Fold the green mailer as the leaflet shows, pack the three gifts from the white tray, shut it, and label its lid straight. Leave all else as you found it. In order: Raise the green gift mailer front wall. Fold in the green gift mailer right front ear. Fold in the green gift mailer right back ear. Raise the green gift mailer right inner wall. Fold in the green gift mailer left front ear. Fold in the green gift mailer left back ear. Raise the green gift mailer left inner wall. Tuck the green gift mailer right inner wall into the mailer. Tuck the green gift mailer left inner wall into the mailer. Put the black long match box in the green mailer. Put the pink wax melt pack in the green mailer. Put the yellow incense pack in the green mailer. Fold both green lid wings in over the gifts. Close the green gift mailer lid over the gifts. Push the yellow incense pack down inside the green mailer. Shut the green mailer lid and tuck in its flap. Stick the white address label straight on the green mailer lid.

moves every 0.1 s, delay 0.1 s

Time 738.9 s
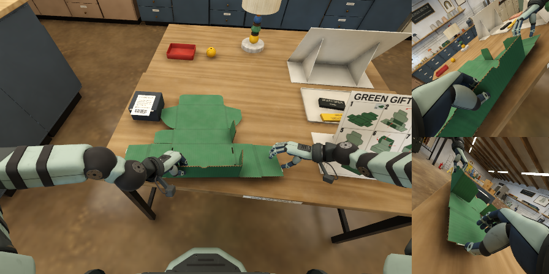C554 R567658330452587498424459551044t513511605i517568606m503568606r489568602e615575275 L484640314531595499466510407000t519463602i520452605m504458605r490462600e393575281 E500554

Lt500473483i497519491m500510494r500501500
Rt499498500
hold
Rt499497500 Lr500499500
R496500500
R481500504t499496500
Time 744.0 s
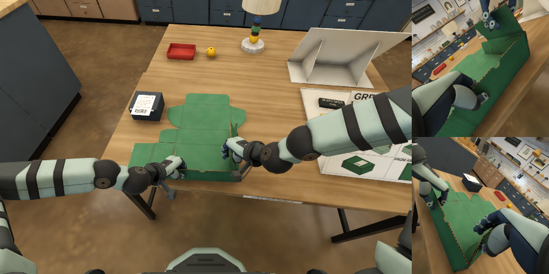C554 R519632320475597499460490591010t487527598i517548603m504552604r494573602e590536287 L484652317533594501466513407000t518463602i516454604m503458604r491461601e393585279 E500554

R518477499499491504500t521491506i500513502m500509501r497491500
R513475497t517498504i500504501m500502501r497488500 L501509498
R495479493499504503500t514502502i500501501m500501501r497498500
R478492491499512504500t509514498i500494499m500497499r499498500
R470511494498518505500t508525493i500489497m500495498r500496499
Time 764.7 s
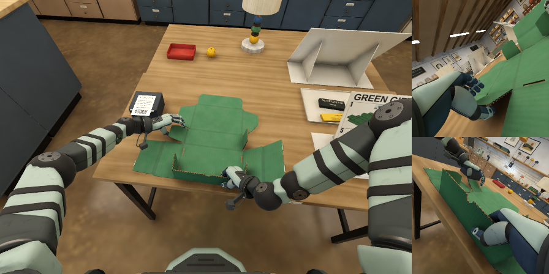C554 R516658311463593502479490597000t521540601i518549605m504545602r490541600e587565299 L476657369558581509431555453044t511489604i518433605m503432605r489432602e417599293 E500554

R502510509t498525484i499480490r500499500
R502510508 L502504498t504505501
Lt505505500
hold
R503509501 Lt505505500
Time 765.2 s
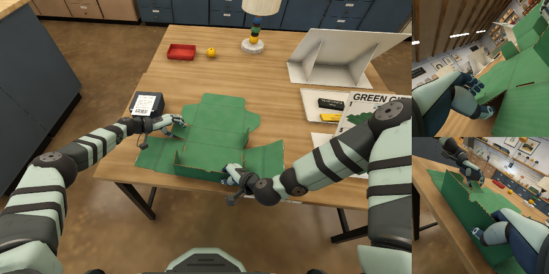C554 R517658314463593501478490597000t521540601i517548604m504544602r490540600e587564299 L476657369558581509431555453044t511488605i518433605m503432605r489432602e417599294 E500554

hold
R503510501r500501501 L502503501500501500500
R502512501 L505501506501504499500t504506501
R502513501 L509497510502506500500
Rr500502500 L512492509502505503500t500503500
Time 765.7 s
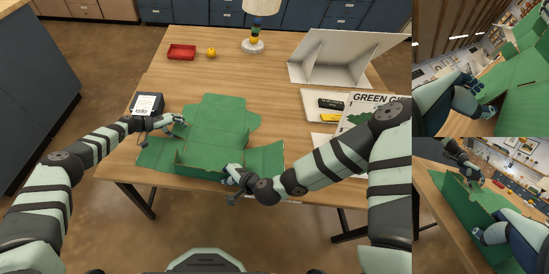C554 R517659314462593502479489597000t522541600i517548604m504544602r490541601e587565300 L478656371558581508429556457048t517493605i518433605m503432605r489432602e423601296 E500554

L514486506503503506500
Rr499500500 L515482501505502508500t498498500
Rt496523485r500498499 L518482497505503509500t498497500
L523484494505503510500t497495500
L528488494505504510500t498495500
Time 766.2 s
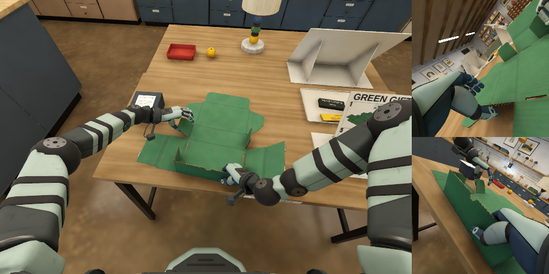C554 R517659314462593502479489597000t522541600i517549604m504544602r490541600e587565299 L485650371548587511420549465049t514494605i518433605m503432605r489432602e421592298 E500554

L532494493505504511500t498495500e509482507
L534501493505504512500t499494500e516489509
L534511493504505512500
L530519494503504510500t500495499
L522523495502502506500t501495499
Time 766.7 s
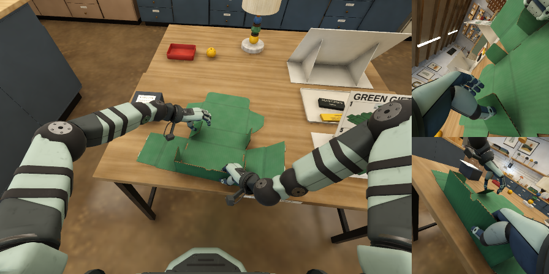C554 R516659314462593502479489597000t522542600i517549604m504544602r490540600e587565299 L501650368531594516409534475045t511490605i518433605m503432605r489432602e427583302 E500554

L514521496
L506513498
L497499501500500500500t501500500
L486485502
L475473505t502502501
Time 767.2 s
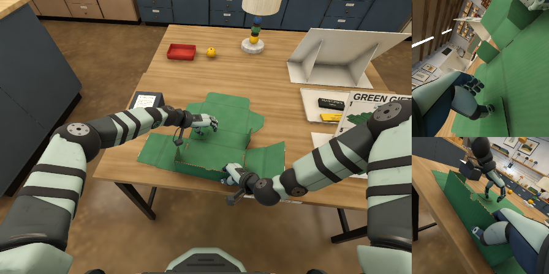C554 R516659314462593502479489597000t522542600i517549604m504544602r490540600e586565299 L504654367527595517408530477041t512486604i518433605m503432605r489432602e431584303 E500554

L467474506t501502501
L466484506t500502501
L471493506t500502500
L476491503499500499500
L481476497497499497500
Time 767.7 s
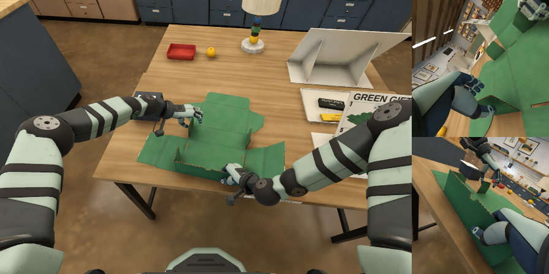C554 R516659314462593502479489597000t522542600i517549604m504544602r490540600e587565299 L488645369528595517408531476044t513489605i518433605m503432605r489432602e422577301 E500554

L480470489495498496500
L471483479494497495500e465492483
R502508498 L461499471494497495500e459501477
R502501498498498498500 L457506468494498495500e460505473
R501494498498497498500 L458506469494498495500e465504473
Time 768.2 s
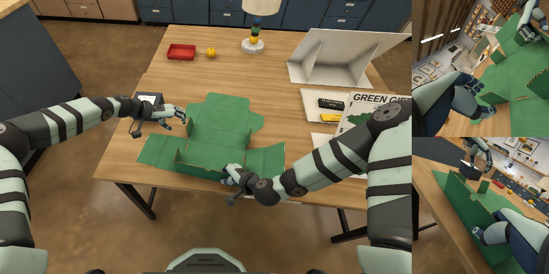C554 R517658313463593501477490597000t522542600i517549605m504544602r490540600e587564298 L472639358535593509412536469044t513489604i518433605m503432605r489432602e403574290 E500554

R501488497499497499500 L459506468494497495500
R501482497499497500500 L459505467494498495500
R502481497500497500500 L458505466494498495500
R501481497500497500500 L459508468494498496500
R500482498 L461516473494497496500
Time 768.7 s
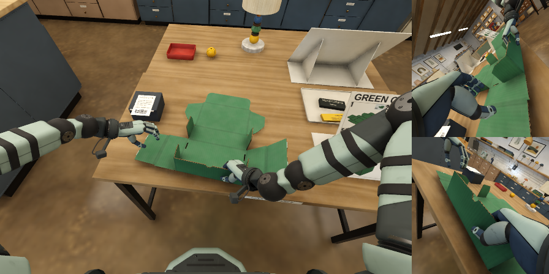C554 R517650312464593498472491595000t522542600i516550605m504544602r490540600e589555296 L450642341543590501417540461044t513489604i518433605m503432605r489432602e388574273 E500554

R500484499499498500500 L466527480494497495500
L475540491494498495500
L485541498495498496500
L495524500
hold
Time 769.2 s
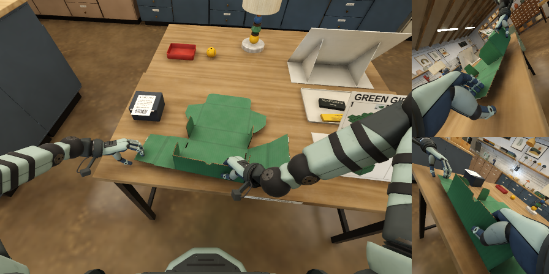C554 R517646312464593497470492595000t522542600i516550605m504543602r490540600e589550294 L438658336550587495422542454044t514488604i518433605m503432605r489432602e388584272 E500554

R501499498 L501501498
Lt499501500
Lt499501500
L502501500m500501500
L511501508500505500500t499502500
L522502519500512500500
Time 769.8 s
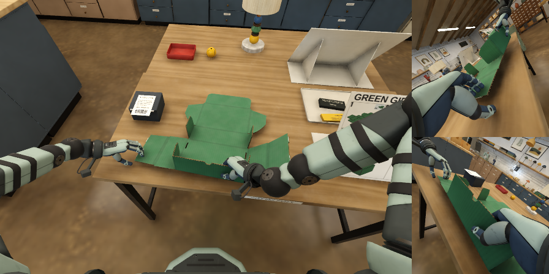C554 R517646312464593497470491595000t522542600i516550605m504543602r490540600e589550295 L438658337549587495421542455043t514488604i518433605m503432605r489432602e390585274 E500554

L532501521500511500500t498502500
L536501516t497502501
R501509498 L527501508
R498520497t498522485i500478490m500498499 L515502501500500500500t497499501
R498528497 Lt500495500i500502500m500501500r500502500
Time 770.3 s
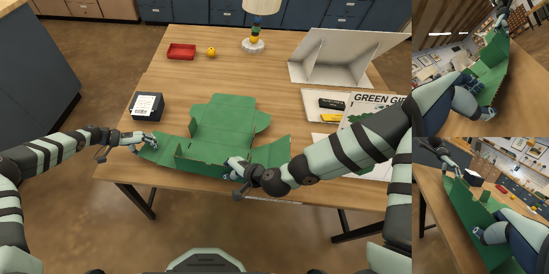C554 R517649312464593497470491595000t522542600i516549605m504543602r490540600e588555296 L451658345548587489416542464048t512493605i518433605m503433605r489432602e398586284 E500554

R498528497e501533506 Lt501486499i500507500m500503500r500505500
R499523498 Lt502475496i500512498m500506499
R499515500 L505501498t502474495i500512498m500506499
R501511504t497524484m500499500 L506489498t502488498i500504499m500502499r500503500
R502511509 L509478499t501495500i500503500m500505500r500502500
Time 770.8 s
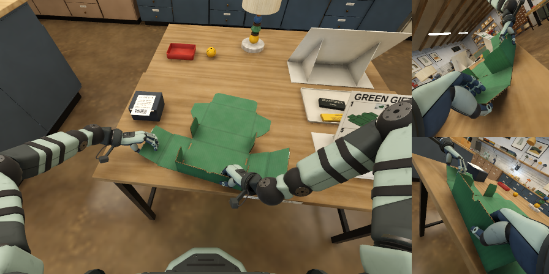C554 R517658311463593498470491595000t523541600i517548605m504542601r490540600e589564297 L451658345548587489417542464023t512477602i518444604m503438604r489433602e398586284 E500554

R502511509 L513469500500500502500t501502502i500501501
R502510506 L516467499500500504500t500504502i500500501r500501500e492476496
L522467497501500505500t500512502i500492501m500496501r500502500
L526470495501500506500t501516501i500489501m500492501r500499500
L529476494501500506500t502517500i500489500m500491500r500496500
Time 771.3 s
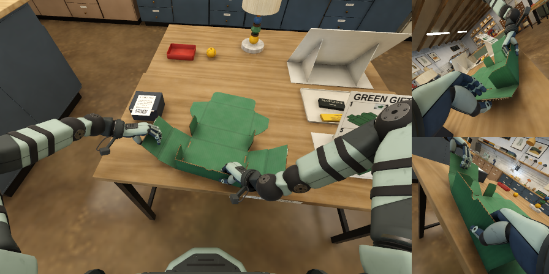C554 R517659315462593498470490595000t525541600i518548605m504541601r490540600e589564298 L460642344543589490414538464028t511481604i518441605m503440605r489436602e395574283 E500554

L531481494501500506500t502512500m500494500
L533486493501500505500t502507500i500497500
L532491493501500505500t502502500
L512500498501500505500t502498500
L486508504501500504500t502495500
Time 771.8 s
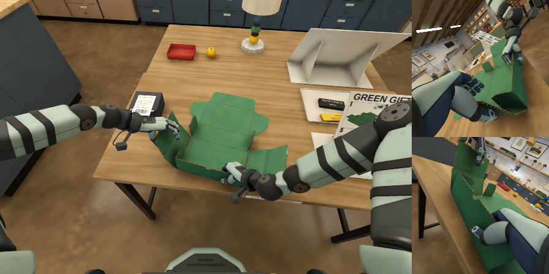C554 R517659315462593498470490595000t525541600i518548605m504541601r490540600e589564298 L474634340535593492411530465053t512498604i518433605m503433605r489432602e397568285 E500554

L468512507t502494500
L463512508t501494500
L466511507t500495500
L469510507t500496500
L472501506t499498500
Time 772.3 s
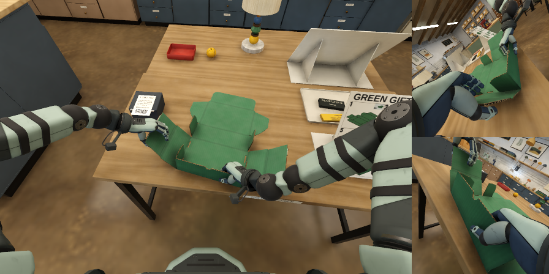C554 R517659315462593498470490595000t525541600i518548605m504541601r490540600e589564298 L459640344532595493410527465045t514490604i518432605m503432605r489432602e395569283 E500554

L475489506500500501500i500501500m500501500r500501500
L485473508501503502500t499496500i500505500m500504500r500505500
L499462510502506503500t499495500m500505500e506481504
L521469516504510505500i500505500m500505500r500505500
L539487522506514507500t500496500i500505500m500505500r500505500
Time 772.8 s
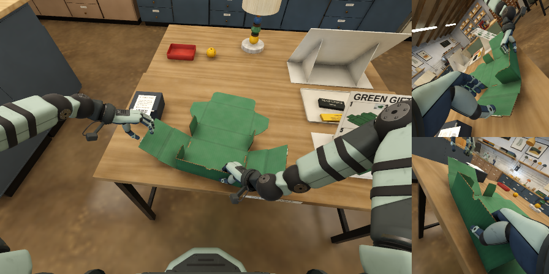C554 R517659315462593498470490595000t525542600i518548605m504541601r490540600e589564298 L451629348528596493408525471036t513486604i518437605m503437605r489436602e397562285 E500554

L549499526506516508500t500496500m500504500
L551503526506516508500
L550506525506516508500t500495499i500504499
L548510523506516508500t500501500i500501500
L545520520506513507500t500500501
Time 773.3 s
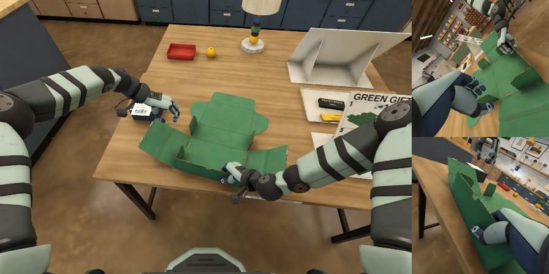C554 R517659314462593498470490595000t525541600i518548605m504541601r490540600e589564298 L473629359514599497401514499027t513481604i518442605m503441605r489440602e420560300 E500554

L538531514505510505500t501490498i500505499m500503499
L523525507t500499500i500499500m500500501
L509511503501502501500m500499500
L499501501
hold
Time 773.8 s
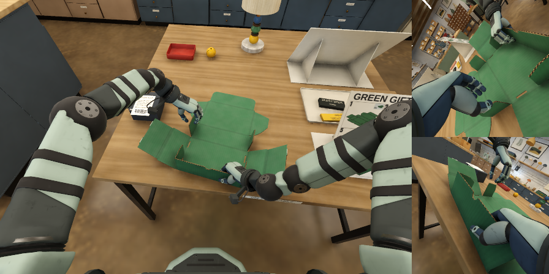C554 R516659314462593498470490595000t525541600i518548605m504541601r490540600e588564298 L489639366507600502401506515023t513478604i518443605m503442605r489440602e442570306 E500554

hold
hold
hold
L499499499
hold
hold
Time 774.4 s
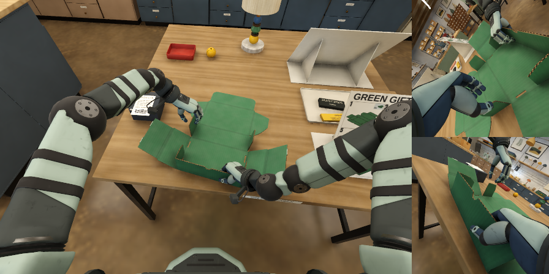C554 R517659314462593498470490595000t525542600i518548605m504541601r490540600e589564298 L489639366507600502401506515026t512480604i518441605m503441605r489440602e442570306 E500554

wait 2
R502509500499500498500 L499501500 B500501498
R502509500499499498500 L498501499500499500500 B500503495
R502510500499498498500 L496500498500498500500 B501505492
R502509501499498498500 L495499498500498499500 B501507490
R502509501499498498500 L494500498500497500500 B501509487
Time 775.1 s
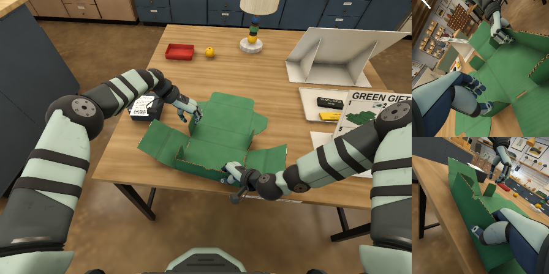C554 R516659315462592497468490594000t525542600i518548605m504541601r490540600e589564298 L488639365507600502401506513026t512480604i518441605m503441605r489440602e439568306 E500554

R502509501499497497500 L494501498500497500500 B501511485
R502509501499497497500 L493500498500496500500 B501512483
R502509502499497498500 L492500497500496500500 B501513481
R502509502499496498500 L492500496500496500500 B501515479
R502509502499496498500 L492500496500496500500 B501516478
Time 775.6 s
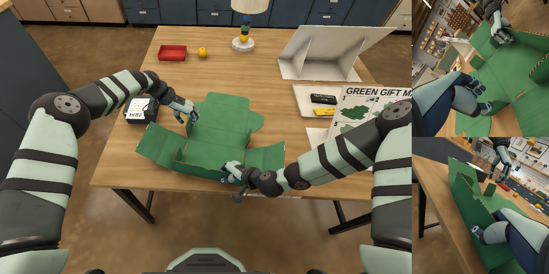C554 R516659315463593495462490592000t525542600i518548605m504541601r490540600e588563297 L485639364506600503400506506026t512480604i518441605m503441605r489440602e433566305 E500554

R502509502499496498500 L491500496500496500500 B501516478
R501509502499495498500 L492500495500495500500 B502516477
R501509501499495498500 L492500495500495500500 B502516477
R501509502499496498500 L492500496500495500500 B501516477
R501509502499496498500 L492500496500496500500 B501516477
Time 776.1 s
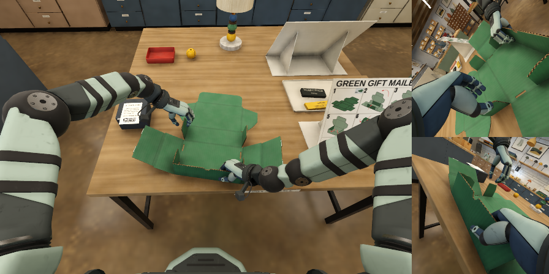C554 R516659316463593491454490588000t525542600i518548605m504541601r490540600e588562297 L481639362506600504400506498026t512480604i518441605m503441605r489440602e426563303 E500554

R501509501500496498500 L492500495500496499500e488502496 B501516478
R501509501499496498500 L492500496499496499500e487503496 B502515479
R501509501499496498500 L493501496499496500500 B501513481
R501509501499496498500 L495500496500496500500 B501512482
R501509501499497498500 L495500496500497500500 B501511484
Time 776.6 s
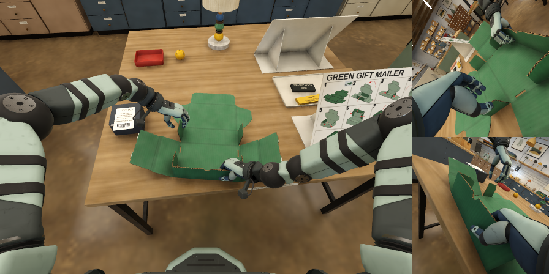C554 R517659316464593489448490584000t525542600i518548605m504541601r490540600e589561297 L477639359506600503401507490026t512480604i518441605m503441605r489440602e420563300 E500554

R501509501499498497500 L495500497500497500500 B501510487
R501509501499498497500 L496501498 B501508489
L497500498500498500500 B500506491
B500504494
L500500499
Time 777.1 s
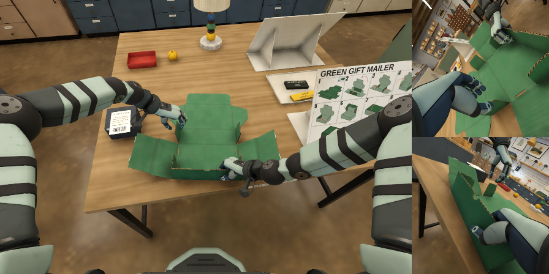C554 R516659317465593487444490582000t525542600i518548605m504541601r490540600e588561298 L475639358506600504401507486026t512480604i518441605m503441605r489440602e417562299 E500554

R501509500499500498500 L499500500
hold
hold
R500500500500500500500 L500509505500503500500t500499500i500502500m500501500r500503500
L501519510500505500500t500496500i500504500m500504500r500505500
